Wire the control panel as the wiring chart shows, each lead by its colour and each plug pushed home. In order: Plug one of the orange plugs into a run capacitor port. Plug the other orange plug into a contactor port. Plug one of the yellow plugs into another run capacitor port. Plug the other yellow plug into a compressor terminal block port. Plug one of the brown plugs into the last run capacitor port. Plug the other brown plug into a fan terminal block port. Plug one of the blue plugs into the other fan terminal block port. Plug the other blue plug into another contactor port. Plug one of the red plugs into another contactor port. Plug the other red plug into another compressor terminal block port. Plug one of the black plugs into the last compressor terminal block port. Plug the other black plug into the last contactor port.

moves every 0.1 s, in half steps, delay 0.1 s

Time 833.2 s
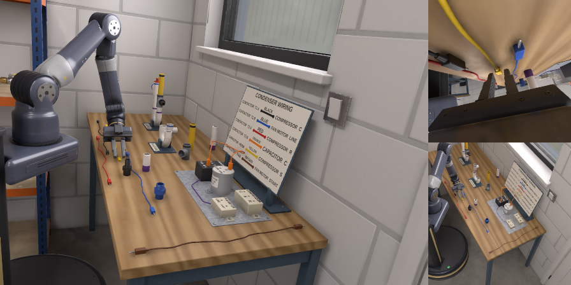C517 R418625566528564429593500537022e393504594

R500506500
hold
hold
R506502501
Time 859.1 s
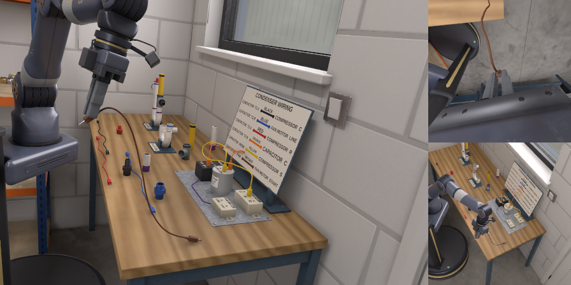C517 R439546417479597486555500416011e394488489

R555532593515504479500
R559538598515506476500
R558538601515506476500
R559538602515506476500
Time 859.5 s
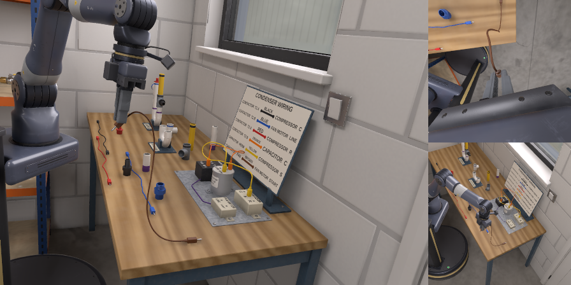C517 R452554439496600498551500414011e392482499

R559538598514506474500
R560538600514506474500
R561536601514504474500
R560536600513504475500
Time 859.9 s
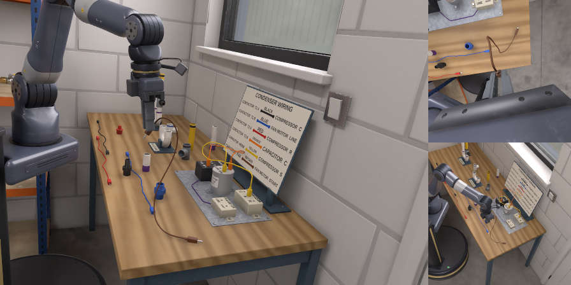C517 R463561458512599507547500412011e391480504

R560538600513506475500
R559538598514506474500
R561538601513504472500
R560538600511504474500
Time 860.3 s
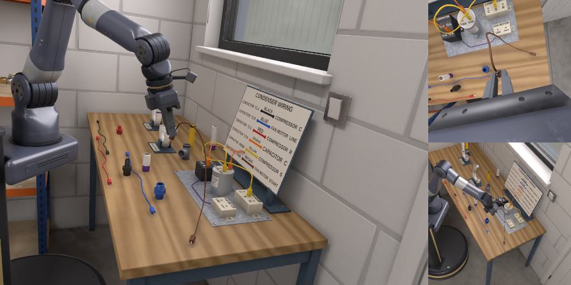C517 R478571482532593516543501410011e393478511

R559538598511506474500
R559538598511506474500
R560538597510504475500
R562538596509504477500
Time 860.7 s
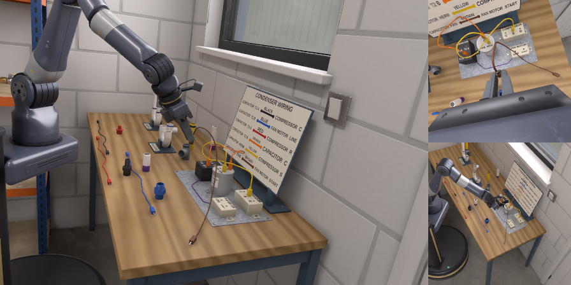C517 R489578500548585521540500408011e396479515

R563538590508502483500
R560534571505500490500
R559530550503500493500
R556532535
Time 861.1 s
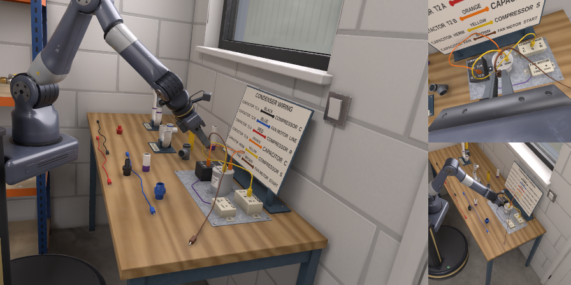C517 R504587520559577524537501407011e409486520

R547538524501500497500
R534538516
R520534509
R509524503
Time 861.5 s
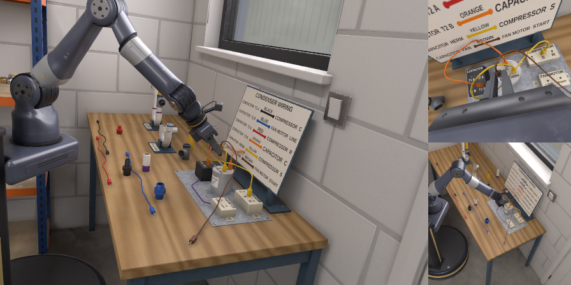C517 R513596525559577524537501407011e417493521

R501514502
R498506501
hold
hold
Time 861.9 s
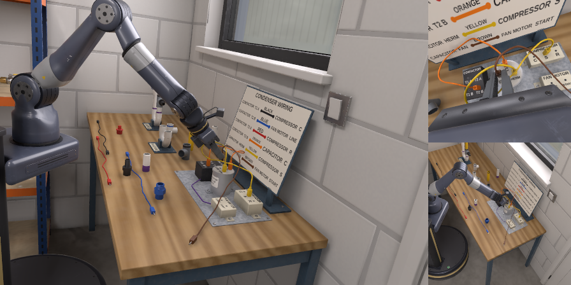C517 R513599525560576524537501407011e419494521

hold
R500502500
R500508500
R497516499
R497518499
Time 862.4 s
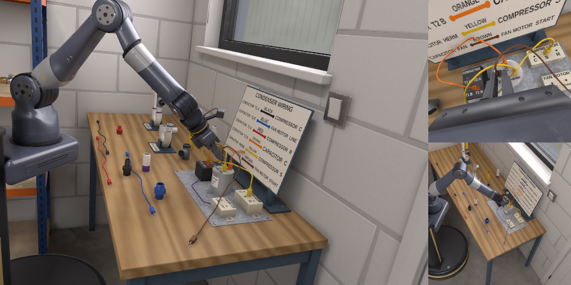C517 R514600525560576524537500407011e419495521

R500514500
R500510500
hold
hold
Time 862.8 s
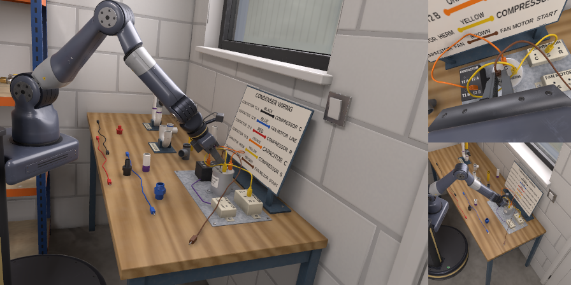C517 R513603525560576525537501407011e421496520

hold
R498508501
R498514501
R498520501
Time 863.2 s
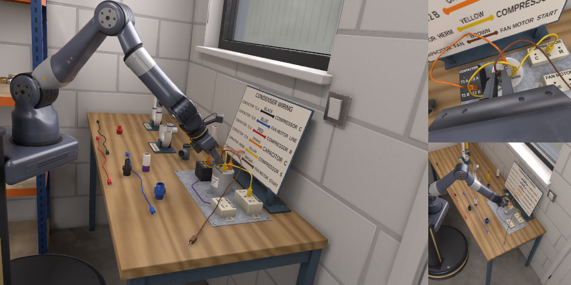C517 R513604525560576525537500407011e421496520

R498524501498500501500
R498528501
R498524501
R498524501
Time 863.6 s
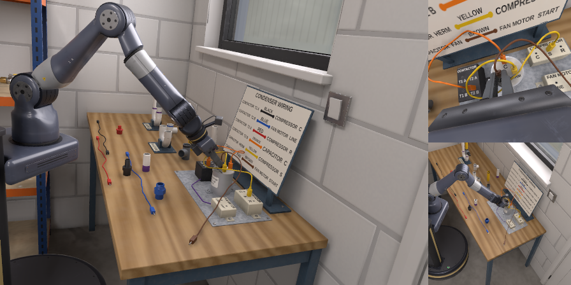C517 R513605525561575525537500407011e422498520

hold
R498516501
R498510501
R498502501
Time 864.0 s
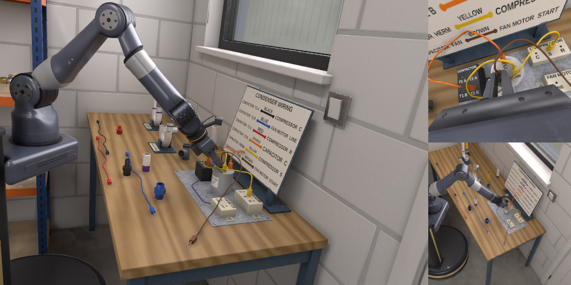C517 R514605525560576524537500407011e422498520

R498496501
R498494501
hold
hold
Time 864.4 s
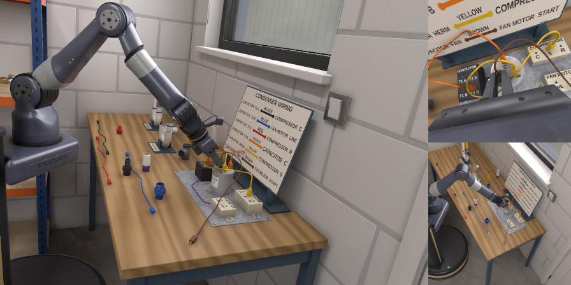C517 R514605525559577524537500407011e422497520

R498494501500500500511
hold
hold
hold
